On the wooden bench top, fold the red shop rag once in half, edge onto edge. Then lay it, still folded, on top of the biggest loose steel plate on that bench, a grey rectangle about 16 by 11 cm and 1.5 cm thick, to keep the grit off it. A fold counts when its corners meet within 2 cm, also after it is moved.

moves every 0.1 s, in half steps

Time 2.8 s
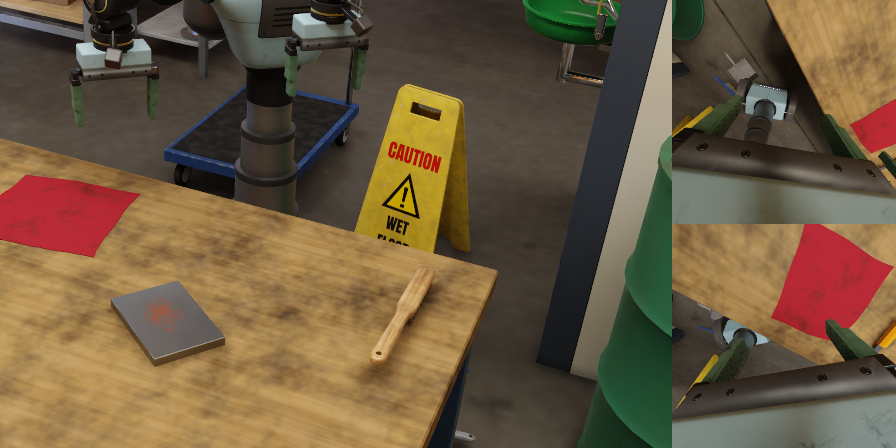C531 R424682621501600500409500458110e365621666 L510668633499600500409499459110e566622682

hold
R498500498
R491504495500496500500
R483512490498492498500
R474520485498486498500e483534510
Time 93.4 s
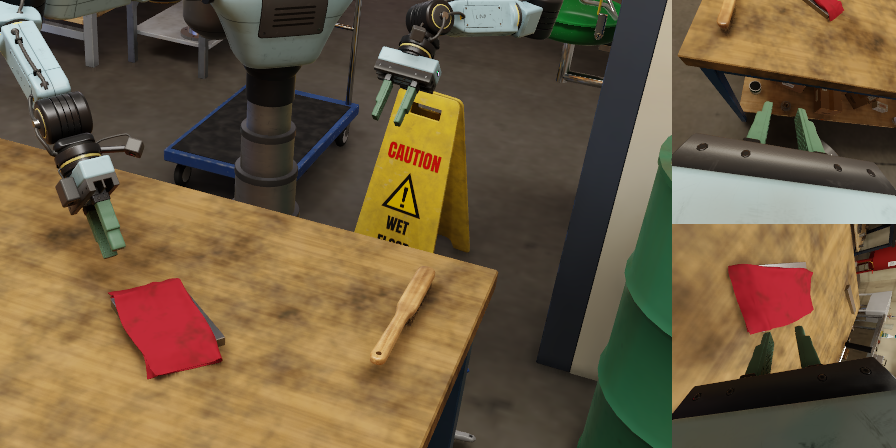C531 R438701547545568442541427446031e381644643 L540688652467567433410500544033e617658734

R522504397489488491500
R521506413489490493500
R517506430491492495500
R512500442493494495500
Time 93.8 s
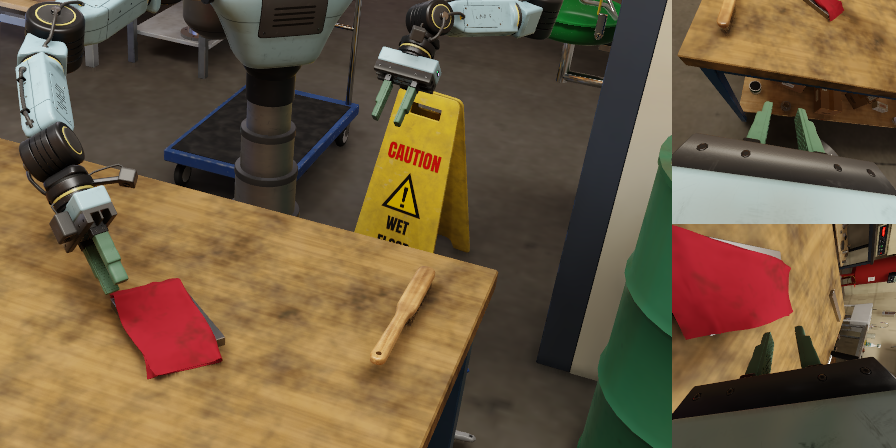C531 R442702528553561441541421454031e400654632 L540688652467567433410500544033e617658734

R509500455494496497500
R506504475496498498500
R501506492
hold
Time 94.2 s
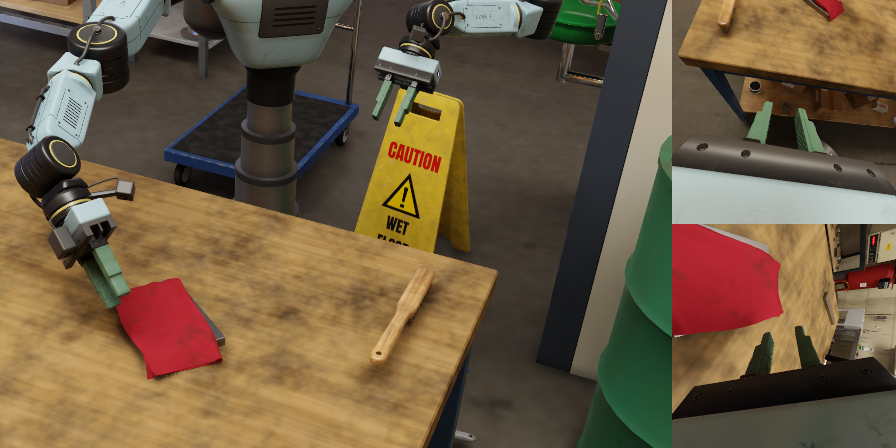C531 R443703522555559441540419457031e417658628 L541688652467567433410500544033e617657734

hold
hold
R492492505502502502500
R482482516502504502504
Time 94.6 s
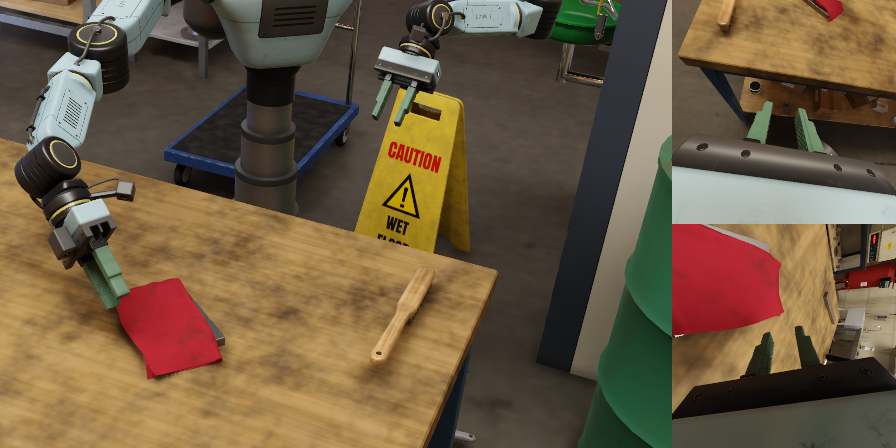C531 R443702522555559441541420457031e414658628 L541688652467567433410500544033e617658734

R467468532504506504500
R460458544507506505504
R455450551509506505500
R453450553509508505500
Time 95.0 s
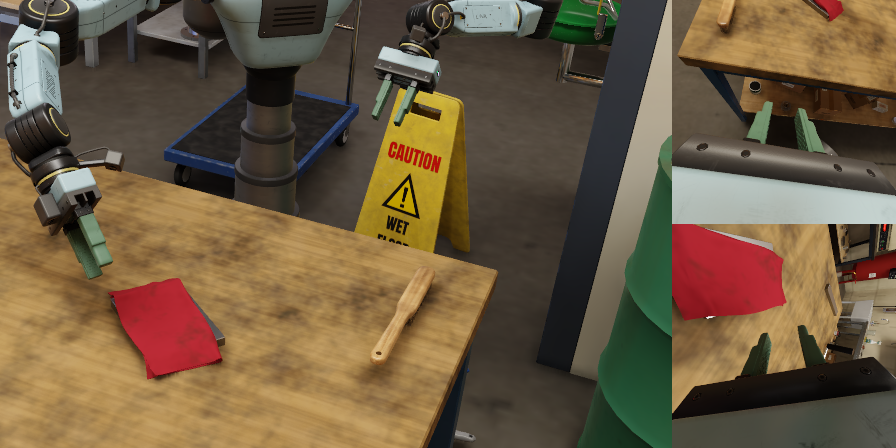C531 R435694530550564441541423452039e393649635 L541688652467567433410500544033e617657734

R460458544507506505500
R475472531504504504500
R489486515
R496496504
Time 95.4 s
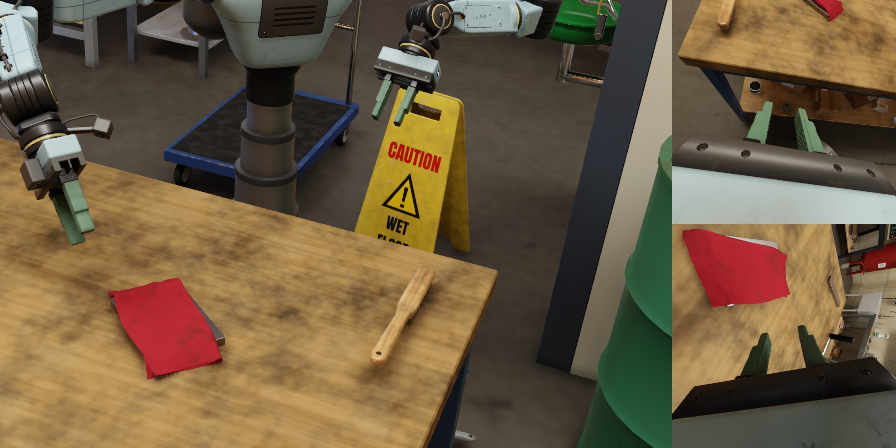C531 R429687537546567441541426448039e383644641 L540688652467567433410500544033e617658734

Re500492500 Le500502500
R500500500
hold
hold
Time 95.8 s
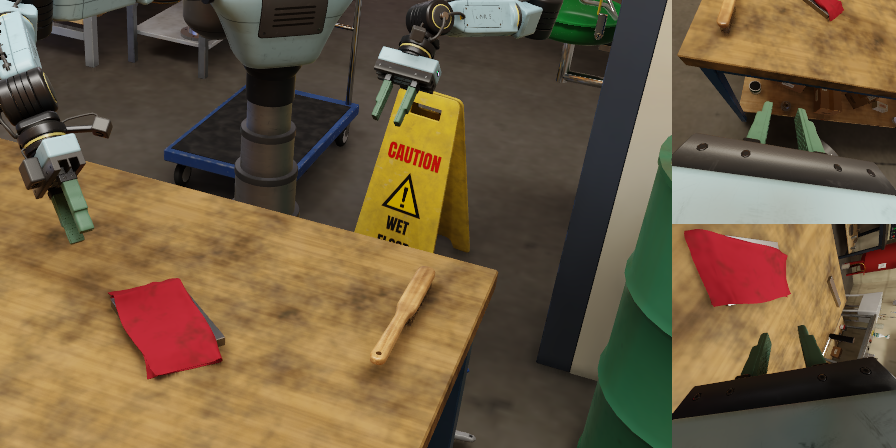C531 R428687537546567441541426448039e383643641 L540688652467567433410500544033e617658734

hold
hold
hold
hold
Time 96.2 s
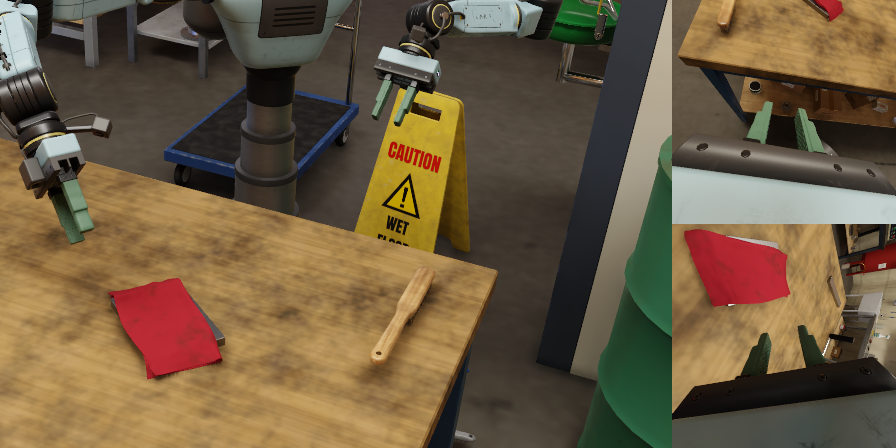C531 R428687537546567441541426448039e383643641 L540688652467567433410500544033e617658734

hold
hold
hold
hold
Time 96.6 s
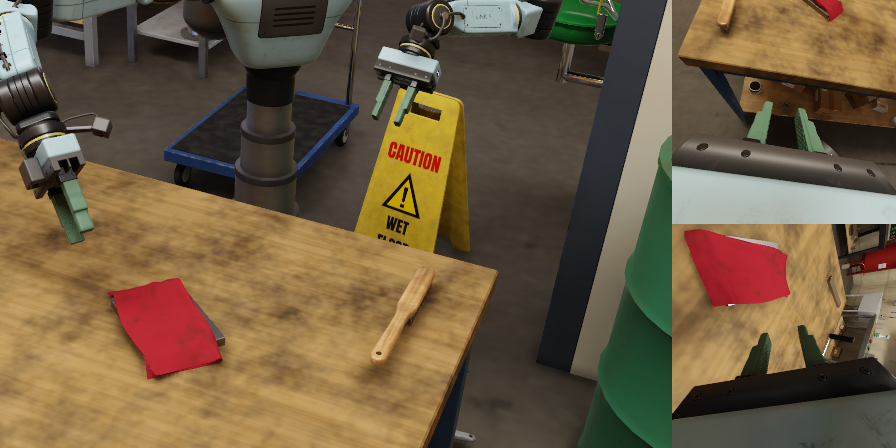C531 R428687537546567441541426448039e383643641 L540688652467567433410500544033e617658734

done
